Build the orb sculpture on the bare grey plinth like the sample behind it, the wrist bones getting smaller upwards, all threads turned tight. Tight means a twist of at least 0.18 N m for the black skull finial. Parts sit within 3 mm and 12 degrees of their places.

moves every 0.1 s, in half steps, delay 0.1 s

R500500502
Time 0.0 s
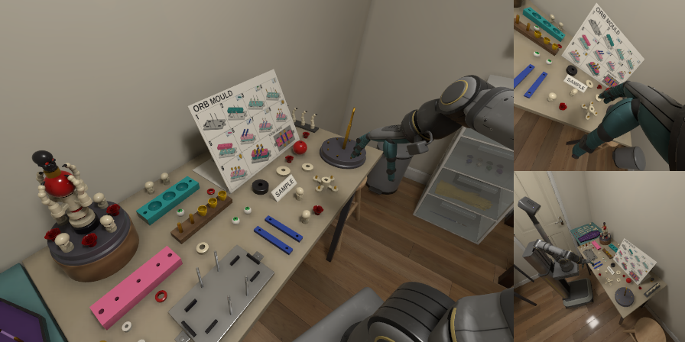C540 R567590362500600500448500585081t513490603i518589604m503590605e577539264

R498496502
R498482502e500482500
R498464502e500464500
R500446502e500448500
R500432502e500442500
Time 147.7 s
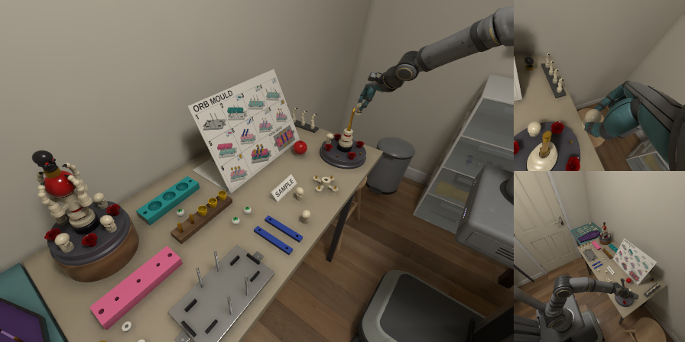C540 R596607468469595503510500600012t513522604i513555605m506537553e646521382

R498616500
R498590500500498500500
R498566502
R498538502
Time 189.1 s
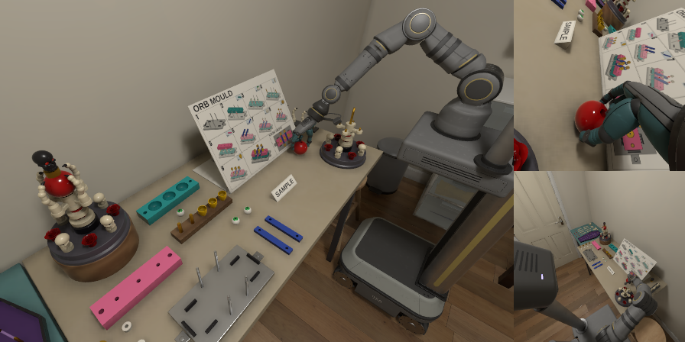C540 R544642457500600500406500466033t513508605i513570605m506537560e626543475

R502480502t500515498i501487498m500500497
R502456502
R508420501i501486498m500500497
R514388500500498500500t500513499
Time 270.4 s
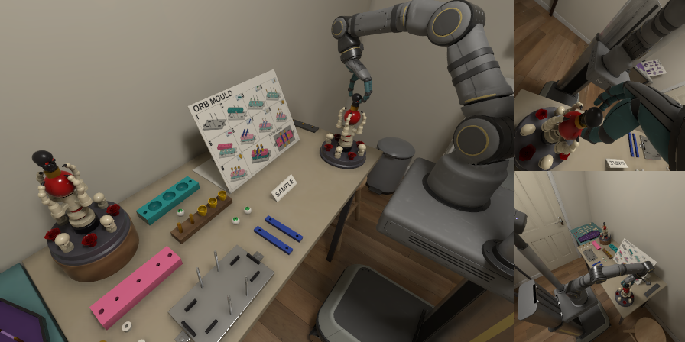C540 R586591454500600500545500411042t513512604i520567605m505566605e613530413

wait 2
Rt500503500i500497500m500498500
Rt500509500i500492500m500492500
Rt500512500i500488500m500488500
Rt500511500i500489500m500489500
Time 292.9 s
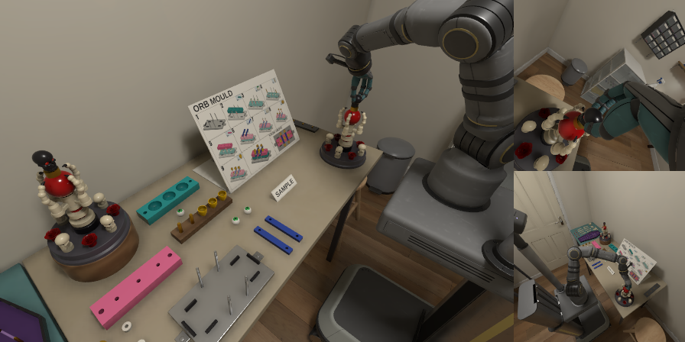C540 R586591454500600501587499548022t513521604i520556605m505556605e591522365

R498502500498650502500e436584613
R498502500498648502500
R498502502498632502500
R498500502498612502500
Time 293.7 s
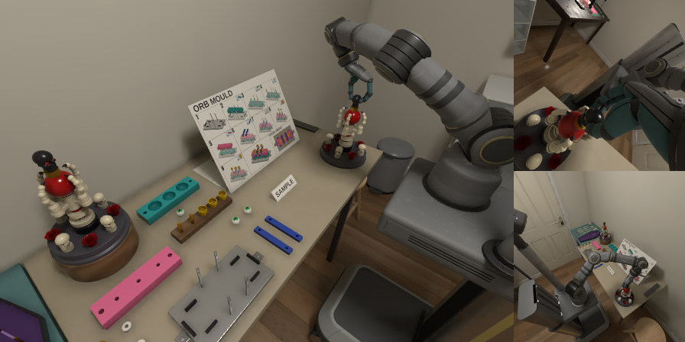C540 R586592454500600500576499434022t511521604i520555605m505556605e578542392

hold
hold
Rt502506499i500499500m500498500
R498500500500496502500t500501500i500499500m500499500
R498500500500494502500t500499500i500501500m500501500
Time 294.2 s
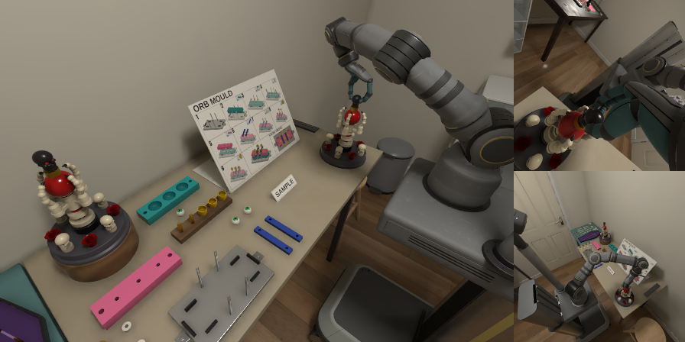C540 R586592454500600499575499433023t511520604i520556605m506556605e578542393

R498500500500492502500t500499500i500502500m500502500
R498500502502490502500t500498500i500503500m500503500
R498498502502484502500t500498500i500503500m500503500e502488488
R498498500502468502500t501492500i500508500m500508500
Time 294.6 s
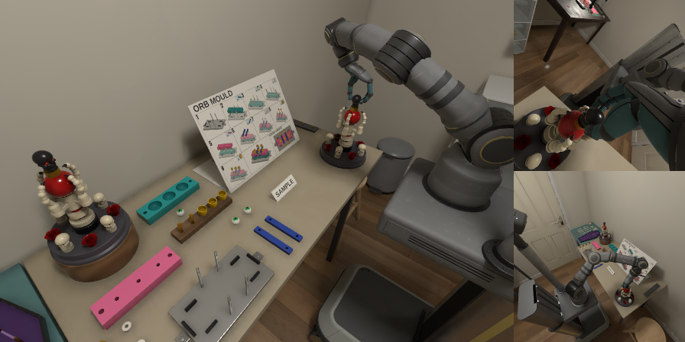C540 R586592454500600500577500436028t511518604i520558605m506559605e578542392

R498498498500446500500t501494500i500508500
R500498498500412500500t502496500
R500498500500382500500e514446407
R502498500500362500500
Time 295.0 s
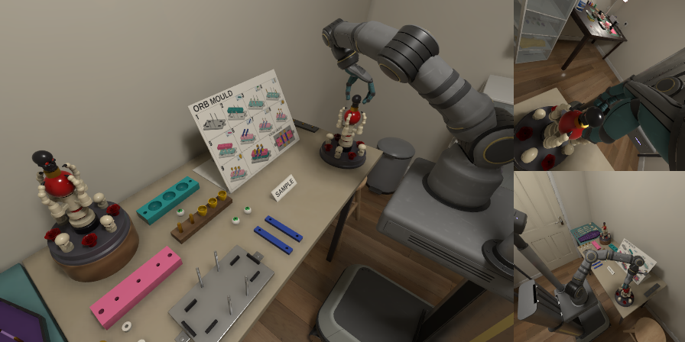C540 R586592454500600500593500463041t512512604i520566605m506566605e578539387

R502498500500352500500
R502498500502348500500e584412398
R500498500502348500500
R500498500502348500500
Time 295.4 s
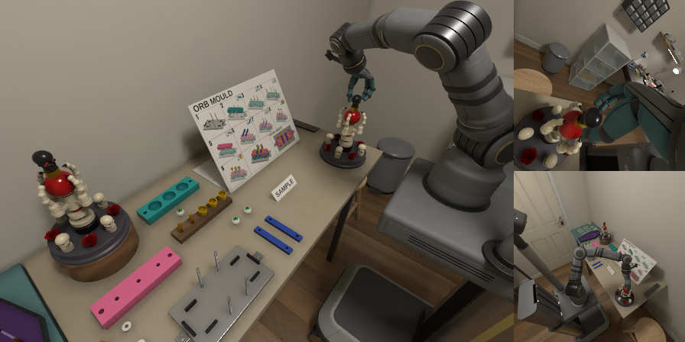C540 R586591454499600500592501540041t513512604i520566605m506566605e584527370

R500500500502348500500
R498506500500352500500
R498510498500356498500e631456498
R496510501500368498500e602474509
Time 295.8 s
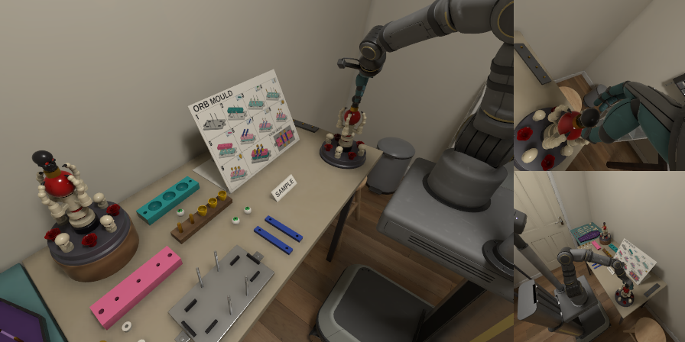C540 R586590454499600500534500594041t513512604i520566605m506566605e606514362

R498506500502382498500
R499500504502394500500
R501500504502400500500
R501500506502404500500
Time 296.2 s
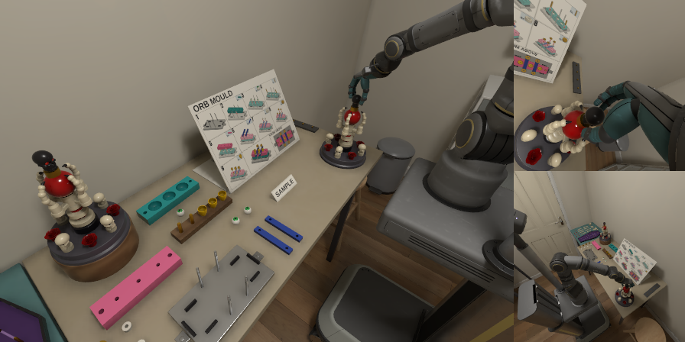C540 R586592453500600499470501596041t513512604i520566605m506566605e621510363

R501500506502406500500
R499498506502420502500
hold
R499498504502472502500
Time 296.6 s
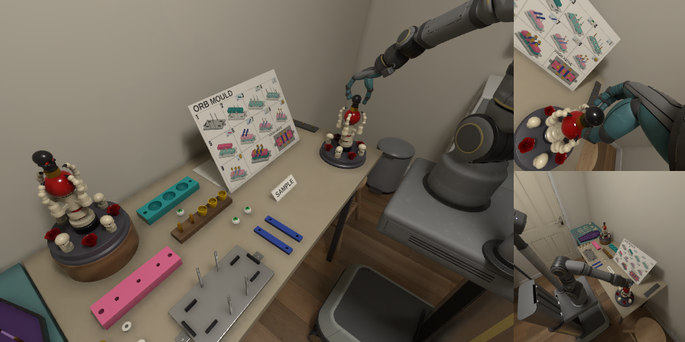C540 R586592454500600499430501571041t513512604i520566605m506566605e627510370

hold
hold
hold
hold
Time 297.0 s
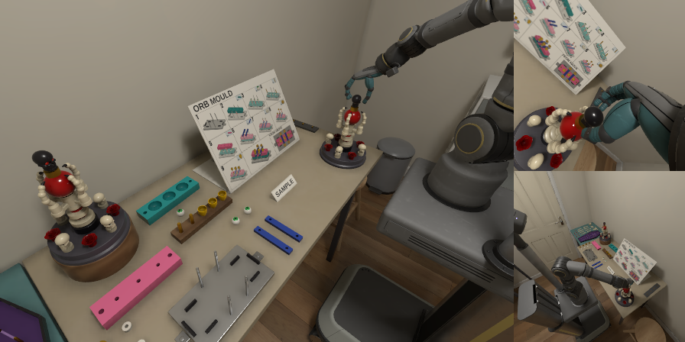C540 R586592454500600500424500566041t513512604i520566605m506566605e627510372

Rt500504500i500497500m500498500
Rt500509500i500492500m500492500
Rt500512500i500488500m500489500
Rt500508500i500492500
Rt501507499i500497500m500498500
Rt501515495i499494498m499496498
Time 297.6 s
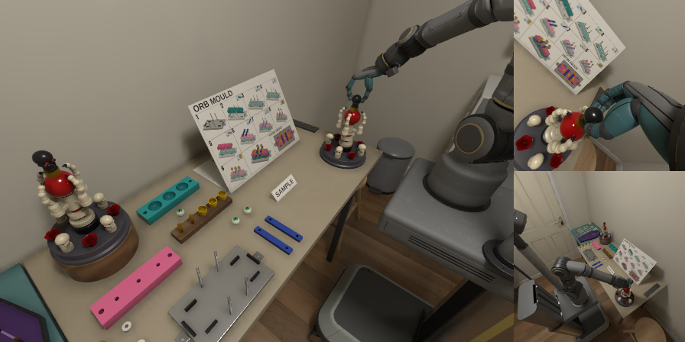C540 R586592454500600500425500566025t513520605i520558606m506557605e627510372

R500500500t503525491i498489497m499491496
Rt502525491i498488497m499490496
R498500502500504500500t502525491i498486496m500488496
R498502502500524500500
R498504502500546500500t502518494i499490497m500492497
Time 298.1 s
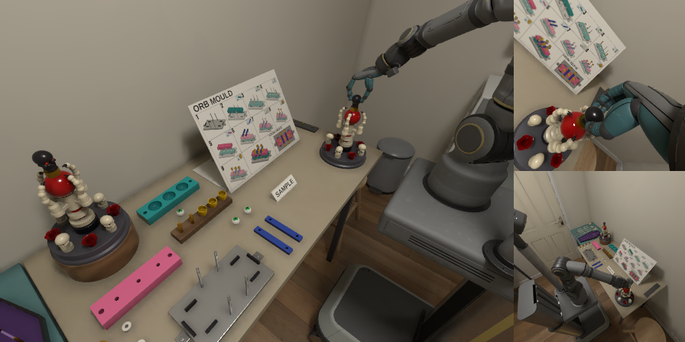C540 R586592454500600500425500566022t513523604i520558605m505557605e627510371

R500504502500564500500
R500504502500574500500t503521493i499490497m500491497
R500504502500578500500t504523492i498488497m500489496
R500504502500580500500t505525491i498487496m499488496
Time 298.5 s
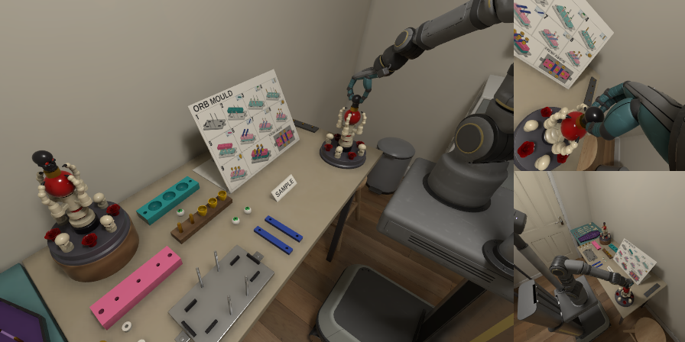C540 R586592454500600500446500584022t511523604i521557605m505557605e626510368

R500504502500586500500m499488495
R500504502500592500500
R501506504500604498500
R503506504500610498500
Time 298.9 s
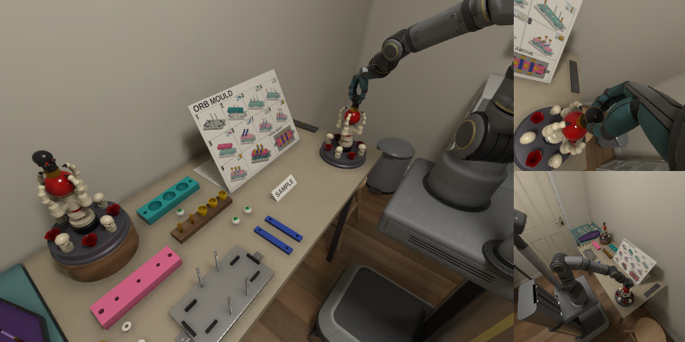C540 R585592454500600499487501599021t510523604i521556605m505558605e622510365

R503504504502606500500t508524491m499486495
R505502505504594499500
R505502505504578499500t510524491e544520615
R505502503502566498500
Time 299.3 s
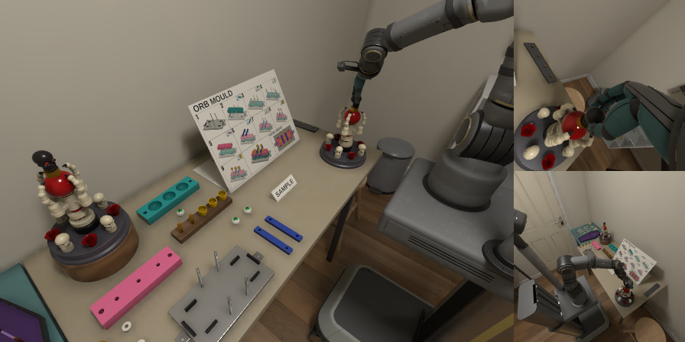C540 R585592454500600499541501591021t508524604i521556605m506558604e624511377

R505504503500554498500t512525490i497488496
R504504501500546498500
hold
R504504501500518500500
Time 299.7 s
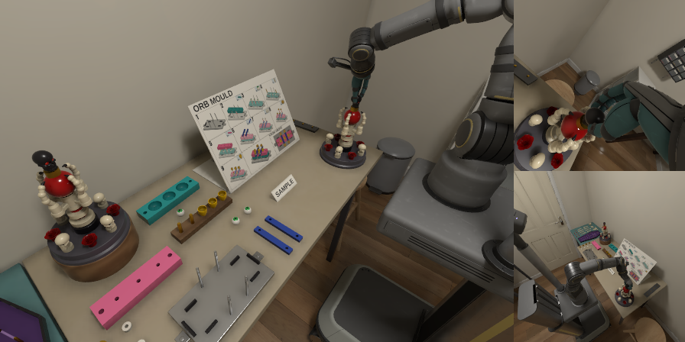C540 R585592454500600500567500574021t508523604i521555605m506558605e628514390

Rt514526490m499487495
hold
hold
Rt512520494i498491498m499490497
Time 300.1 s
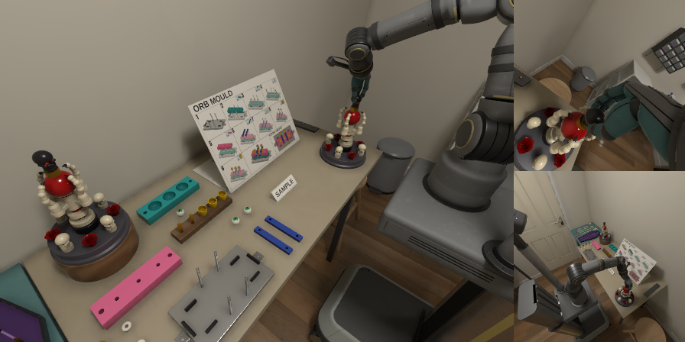C540 R585592454500600501572500570021t508523604i521555605m506557605e627515392

Rt504507499i499497499m499496499
Rt500499500i500501500m500501500
Rt500499500i500501500m500501500
Rt501499500i500502500m500502500
Rt501499500i500503500m500503500
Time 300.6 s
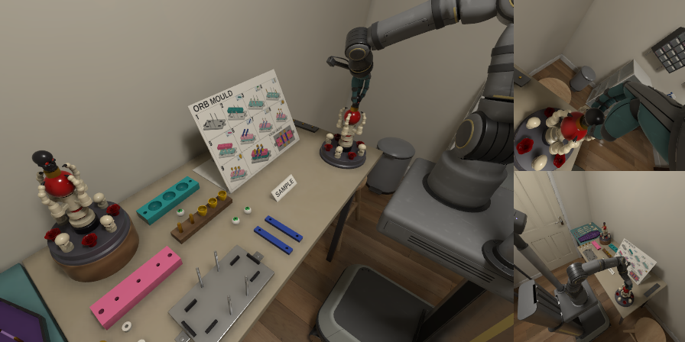C540 R585592454500600501572500569025t507520604i521556605m506559605e627515392

Rt502494500i500507500m500506500
Rt504490500i500509500m500508500
Rt505491500m500505500
Rt504496500m499502500
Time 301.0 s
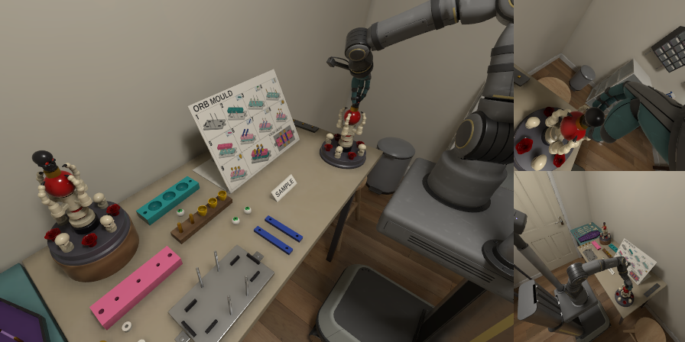C540 R586592454500600500572500569036t509515604i521563605m506564605e627515392

hold
hold
R500476500t500496500i499505500m500505500
R503452493t500490500i499511500m500511500
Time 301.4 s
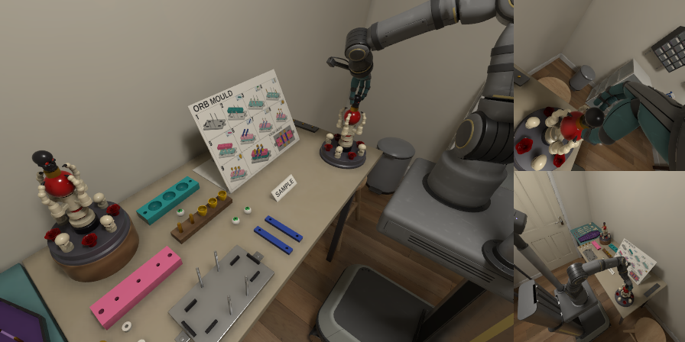C540 R586592454500600500572500569043t512511604i521567605m505566605e627515392

R513436478500498500500t500485501i499514501m500516501
R524440458498496500500t501483500i500517500m500518501
R532450443498494498500t501487499i500513499m500514500
R539452427500492498500m500508499
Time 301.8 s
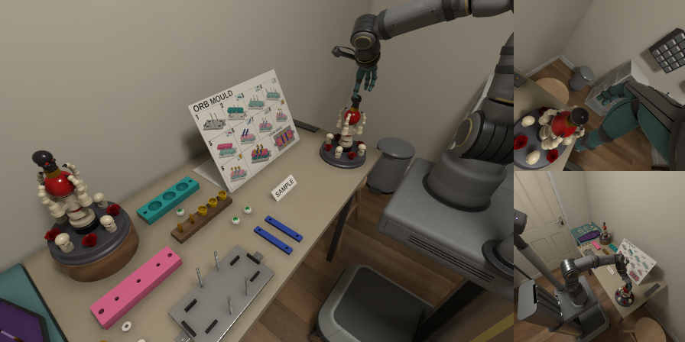C540 R588584451499600500572500570078t513494605i520585605m505585606e626512382

R549448413500492498500t500497499
R549446412502490502500
R542450421500492502500
R530466445
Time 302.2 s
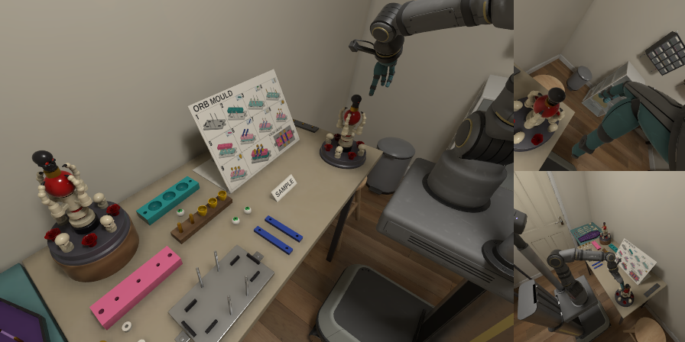C540 R595576438500600500568499573081t513490603i520589604m505590605e615514352

R517482469
hold
hold
hold
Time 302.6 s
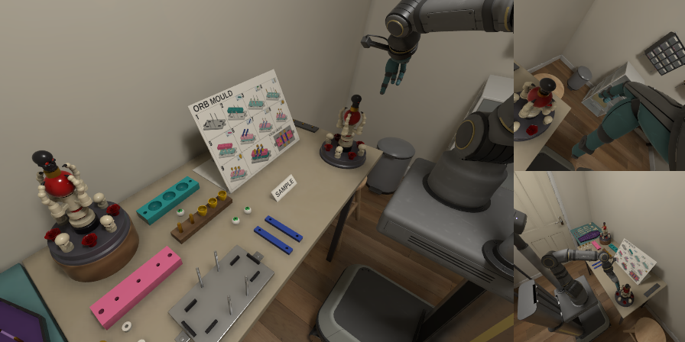C540 R598573432500600500567500574081t513489603i520589604m505590605e616517341

R500498502500500500500
hold
hold
hold
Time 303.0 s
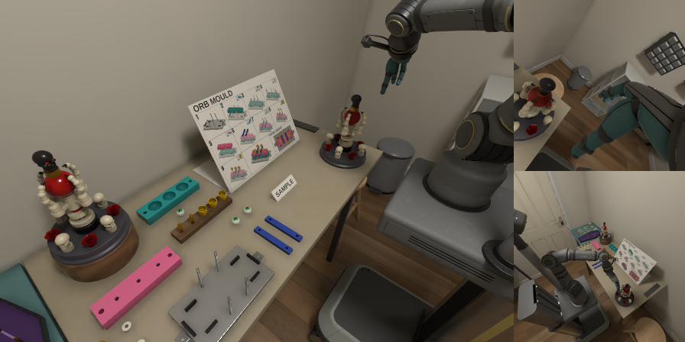C540 R598573432500600500567500574081t513489603i520589604m505590605e616517340

hold
hold
hold
hold
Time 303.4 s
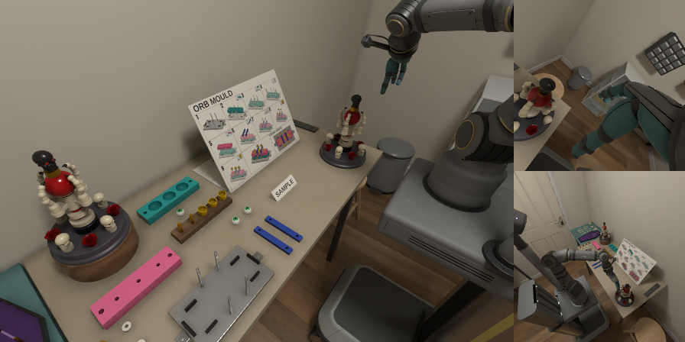C540 R598573432500600500567500574081t513489603i520589604m505590605e616517340

done
